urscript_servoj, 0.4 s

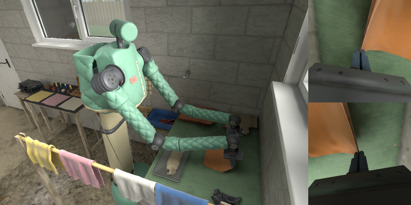R joints 28 -7 -9 74 -4 -93 -79, 879 -67 895, 15 0 -99, 99 0 15, 3. L joints 29 8 -20 77 14 -93 -72, 877 171 895, 15 -1 -99, -99 -1 -15, 3. Torso joints 944. Base. Camera 780 -1052 1974, -36 77 -53, 92 39 -6
servoj([0.4825, -0.1295, -0.1628, 1.2926, -0.0660, -1.6275, -1.3813]) # right
rq_move(249) # right
servoj([0.5016, 0.1482, -0.3461, 1.3480, 0.2502, -1.6218, -1.2627]) # left
rq_move(249) # left
set_torso([0.944])
set_base([0.000, 0.000, 0.0000])

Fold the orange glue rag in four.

servoj([0.5565, -0.1300, -0.1590, 1.1644, -0.0591, -1.5797, -1.3775]) # right
rq_move(246) # right
servoj([0.5707, 0.1316, -0.3529, 1.2251, 0.2535, -1.5796, -1.2815]) # left
rq_move(246) # left
set_base([0.000, 0.000, 0.0001])
